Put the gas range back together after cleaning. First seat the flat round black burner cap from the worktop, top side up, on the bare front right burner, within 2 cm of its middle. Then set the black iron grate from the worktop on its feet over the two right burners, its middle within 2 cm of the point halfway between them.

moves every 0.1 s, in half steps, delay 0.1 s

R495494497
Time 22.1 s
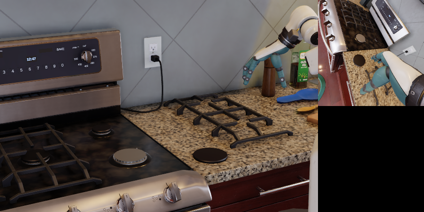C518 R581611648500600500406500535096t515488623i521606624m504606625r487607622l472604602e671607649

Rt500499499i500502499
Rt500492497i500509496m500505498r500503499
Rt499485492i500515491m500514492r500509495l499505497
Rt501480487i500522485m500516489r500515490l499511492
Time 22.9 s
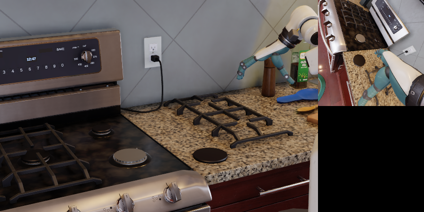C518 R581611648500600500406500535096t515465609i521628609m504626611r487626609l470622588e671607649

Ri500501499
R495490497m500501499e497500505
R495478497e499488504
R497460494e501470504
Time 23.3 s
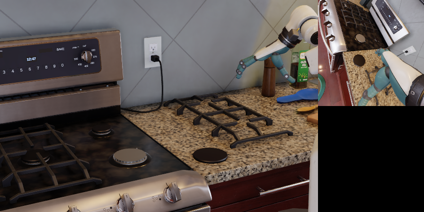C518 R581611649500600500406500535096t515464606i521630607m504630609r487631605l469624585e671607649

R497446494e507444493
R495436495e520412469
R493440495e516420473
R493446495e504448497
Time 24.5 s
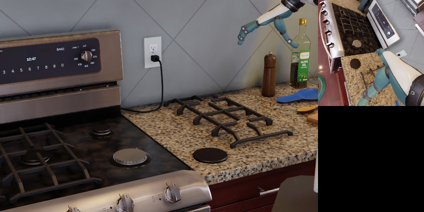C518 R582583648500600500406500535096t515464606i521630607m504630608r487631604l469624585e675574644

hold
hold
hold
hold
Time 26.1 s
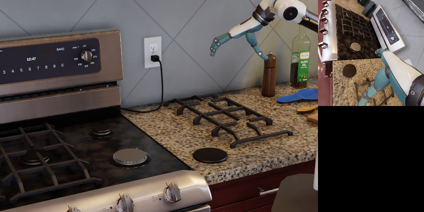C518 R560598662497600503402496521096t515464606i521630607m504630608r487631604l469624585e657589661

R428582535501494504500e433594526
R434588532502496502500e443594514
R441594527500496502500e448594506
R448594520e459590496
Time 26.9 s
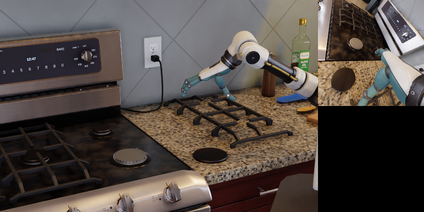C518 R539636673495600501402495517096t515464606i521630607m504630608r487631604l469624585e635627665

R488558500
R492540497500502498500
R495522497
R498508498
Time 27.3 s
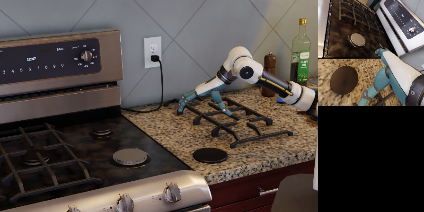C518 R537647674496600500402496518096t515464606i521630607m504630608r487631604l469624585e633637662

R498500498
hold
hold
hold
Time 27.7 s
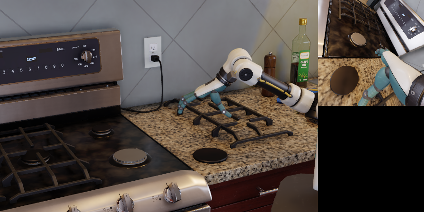C518 R537648674496600500402496518096t515464606i521630607m504630608r487631604l469624585e633639661

hold
hold
R497494496
R497492494
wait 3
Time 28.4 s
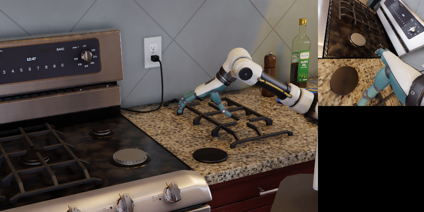C518 R537648674496600500402496518096t515464606i521630607m504630608r487631604l469624585e632639661

R503508490500504500500t500508507i500494505m500489509r500489509l502495505
R506522483500508500500t500510509
R508536473502518500500t500506506i500494505m500494505r500494505l502495506
R509544468502526500500t500501501i500495504m500497502r500497502
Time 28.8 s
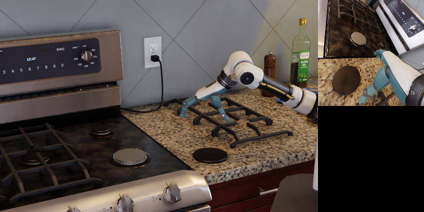C518 R538651672497600501403497522096t515471613i521625612m504621616r487622612l472617592e634639661

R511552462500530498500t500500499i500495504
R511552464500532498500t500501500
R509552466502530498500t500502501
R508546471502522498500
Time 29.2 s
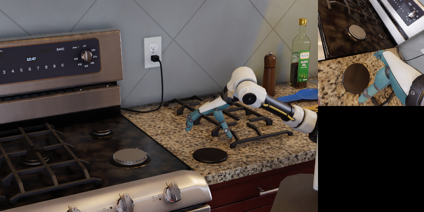C518 R540662665497600502410497543096t515472614i521619616m504620617r487620613l472617593e634652653

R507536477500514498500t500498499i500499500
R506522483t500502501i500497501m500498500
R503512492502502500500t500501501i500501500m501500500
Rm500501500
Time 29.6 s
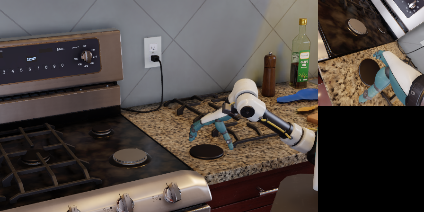C518 R542669661498600502414497550096t515474615i521618617m504619617r487620613l472617593e630666641

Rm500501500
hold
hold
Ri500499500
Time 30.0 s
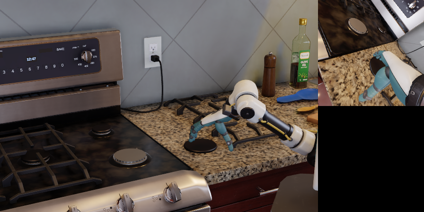C518 R542669661498600503414497551096t515474615i521620616m504620617r487620613l472617593e630666641

R498496498
R493492509
R485488524
R476486544
R470488557498500500500
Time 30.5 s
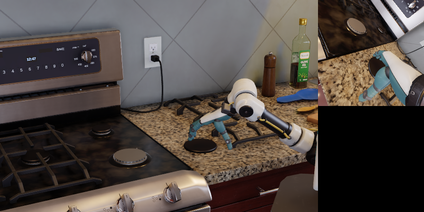C518 R540668665498600503414497551096t515474615i521619616m504620617r487620613l472617593e628664643

R470498559
R474506554
R481512537
R487512522
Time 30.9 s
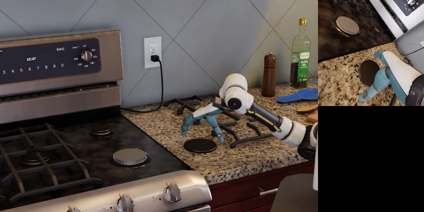C518 R535668676498600501414498550096t515474615i521619616m504620617r487620613l472617593e623662646

hold
R498500500
hold
hold
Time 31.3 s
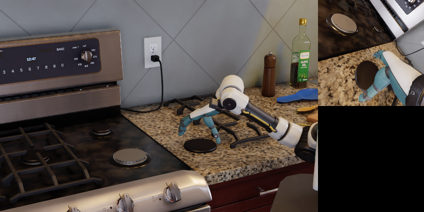C518 R533670679498600502414497550096t515474615i521619616m504620617r487620613l472617593e622662645

hold
R503496504
R505494509
R508494513502500500500
R506494511
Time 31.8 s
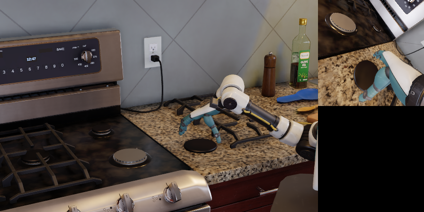C518 R534670681498600502414497551096t515474615i521619616m504620617r487620613l472617593e623661646

hold
hold
hold
R502508500
R507520503
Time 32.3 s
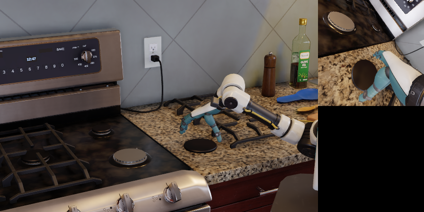C518 R535670682498600502414497550096t515474615i521619616m504620617r487620613l472617593e625660647

R507530503500502498500
R504530501
R500526500
R500518498
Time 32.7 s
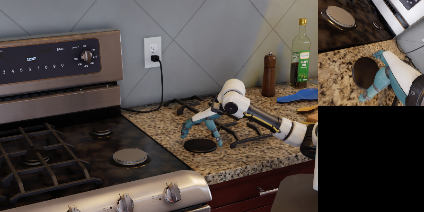C518 R536675683499600502414498551096t515474615i521619616m504620617r487620613l472617593e626661646

R499512496
R499510496
R500504498
hold
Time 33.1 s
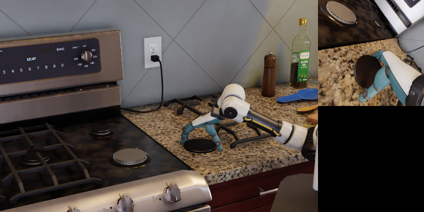C518 R536679683499600502414498551096t515474615i521619616m504620617r487620613l472617593e627663645

hold
R500504498
R500506498t500503501i500495503m500495503r500495503l500496504
R500508498t500506503
Ri500496503r500495503l500496504
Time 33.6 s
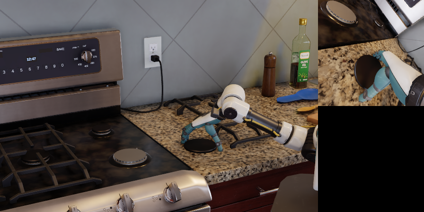C518 R536679683499600502414498551096t515474615i521616618m504619618r487618615l472615594e627663645

Rt500505503i500501499m500494503r500496503l500495504
Ri500502499m500494504r500496503l500495503
Rt500506503m500493504r500496503l500496503
Rt500507504m500492504r500495503l500493504
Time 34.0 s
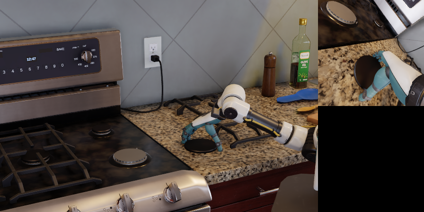C518 R536679683498600503414497551096t516475616i521617618m504619619r487612619l472608599e627663645

Rm500490504r500495503l500496503
Rt499507503r500494502l500496503
Rt499510505m500490504r500494501
Rt499512506m500490504r500494500l500498501
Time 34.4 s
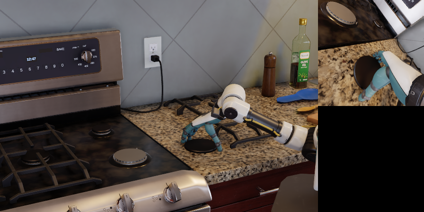C518 R536679683498600503414497551096t516475617i521617618m504618621r487608621l472603603e627663645

Rr500494500
Rt499516507m500489504r500494500
Rt500517507r500494500
Rm500488504r500499501
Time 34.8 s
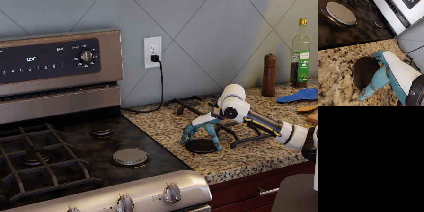C518 R536678683498600503414497551096t515476618i521617618m504618622r487601621l472602604e627663645

Rt500512505
Rl500504498
hold
Rt499518507i500496502m500491502r500506499
Rt499525508i500492503m500490502
Rt500530509i500490504m500488502l500499500
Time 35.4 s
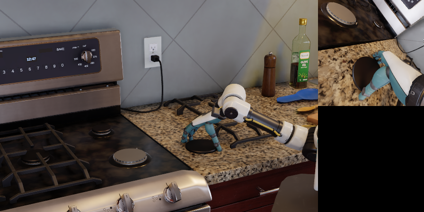C518 R536678683498600503414496551096t516477618i521616618m504616622r487603622l472606601e627663645

Rt500530508
Rr501498501
R496516501l500502499
hold
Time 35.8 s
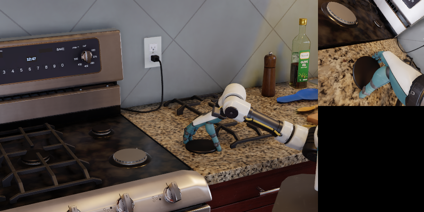C518 R536678683499600503414497551096t516481620i521611620m504614622r488607621l472605601e627663645

Rr500501500
R494514501
R496512501
R496510501
R494506501
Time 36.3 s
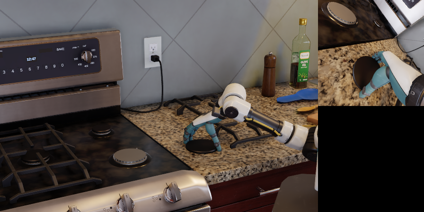C518 R536678683499600503414497551096t516481620i521610621m504613622r488607622l472606601e627663645

R494504501
R496502501
R498498500i499494502r500499500
R496496501
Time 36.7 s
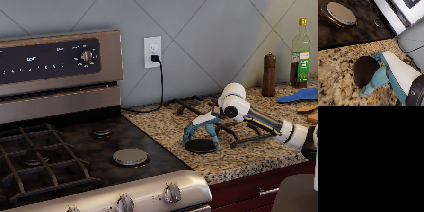C518 R536678683499600502414498551096t515484621i521611620m504611623r488607622l472606601e627662645

R496494499
R496492499t500522505i500492502
R498488498
R498484498
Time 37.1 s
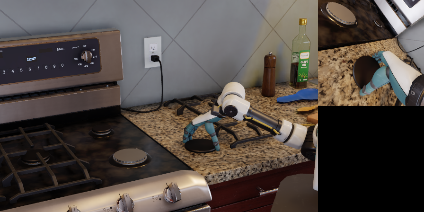C518 R536677683499600502414498551096t516486622i521612620m504612623r488607621l472606601e627662646

R497478496t499520505i499490504m501492502r500497501
R499476496
R497468494
R495454495
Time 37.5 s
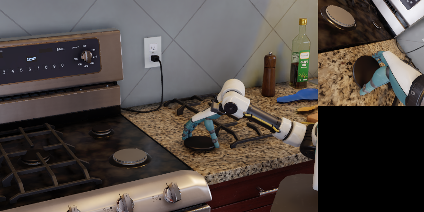C518 R536674683499600502414498551096t516486622i521613620m504612623r488607621l472606601e626661647

R476448489t499519505i500489503r500498500
R453454481
R424468467
R407482459r501500500
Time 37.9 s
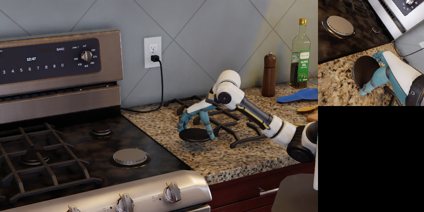C518 R529666681499600502414498551096t515485622i521612620m504612623r487607621l472606601e615662645

R398492454
R398496454
R401494456500498502500t499519505r500496501
R401494458
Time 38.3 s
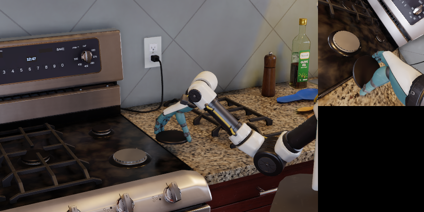C518 R508665672499600502414498551096t515485622i522612620m504612623r488608621l472606601e587665628

R403496458
R405498457i499489503m500493501r500499500
R416500462
R431504468
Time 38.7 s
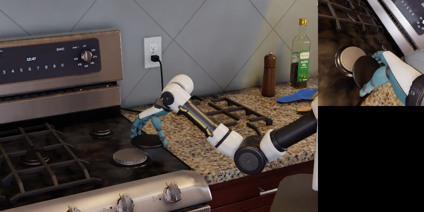C518 R488665664499600501414498550096t515485622i521612620m504612623r488607621l472606601e569658616

R450506477
R465506483
R480500489t499518505
R493498493
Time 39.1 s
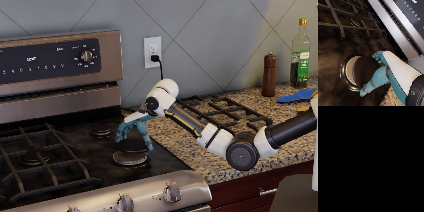C518 R478667660499600501414498550096t515485622i521612620m504612623r488607621l472606601e562653610

hold
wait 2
Rt500517505i499488504r500498501
hold
R504494497
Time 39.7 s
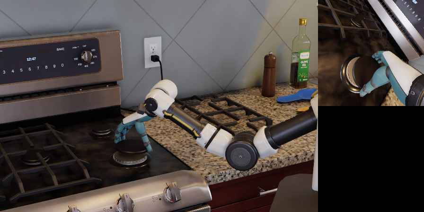C518 R477668660498600502414498550096t515485622i521612620m504612623r488607621l472606601e562652610

hold
hold
hold
R496498486
R491502477
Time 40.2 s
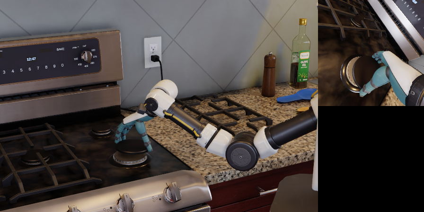C518 R478668660498600502414497550096t515485622i521612620m504611623r488607621l472606601e562652610

R490510475
R493514481
R498514488
R501510494
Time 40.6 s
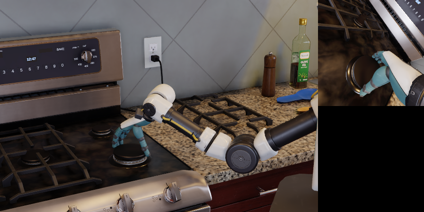C518 R476671656498600502414497550096t515485622i521612620m504611623r487607621l472606601e561653607

R502508498
R502506498
hold
R501498496
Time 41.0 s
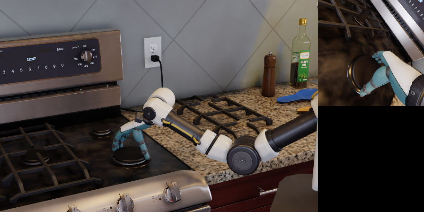C518 R476673656498600502414497550096t515485622i521612620m504611623r487607621l472606601e562654607

hold
Ri499487504m500494501r501498501
hold
R502498498t500508503i499494502m500497501r500499500
Rt500501500i500501500m501500500r499500500
Rt500498499i500503498m500503498r500503499l500502498
Rt500497498i500504497m500505497r500505498l500504497
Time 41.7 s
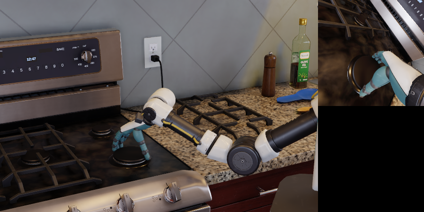C518 R476673656498600502414497550096t515483621i521613620m504612623r487607622l472606601e562654606

Rt500491495i500509493m500507495r501507495l500508494
Rt501491494m500505497r500507495
Rt497495496i500503498r500508495
Rt499499499i500497503r500505497l500502499
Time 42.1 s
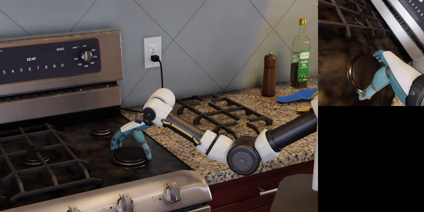C518 R476673656498600502414497550096t516475616i521621613m504619618r488615617l472614595e562654607

R501490496t500501500
R501476496m500499500
R501460496
R502446498
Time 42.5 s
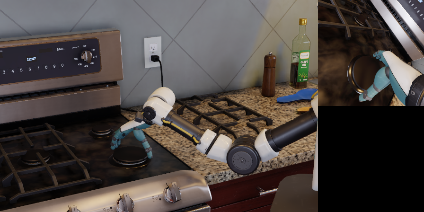C518 R476671656498600502414497551096t515475616i521617617m504618618r488619614l472614595e561653607

R502446498
R502454498
R502472498
hold
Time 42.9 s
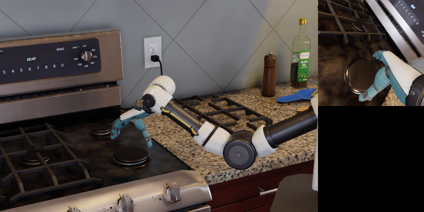C518 R476662656498600502414497550096t515476616i521617617m504618618r488619614l472614595e559650608

R502494498
R501496496
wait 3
Rt500501500
Rt500503502i501497502m501498501r500491503l500501499
Rt500507505i502492506m501495504r500457502l501480510
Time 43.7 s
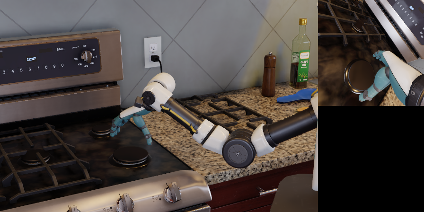C518 R476661656498600502414497550096t515476616i521617617m504618618r488619614l472614595e559649608

Rt500509506i502490506m502491506r501428477l504444506
Rt501509505i502490505m502491505r502438456l507429478
Rt500506503i501495502m501493503r502467456l505450455
Rr501492476l503481462
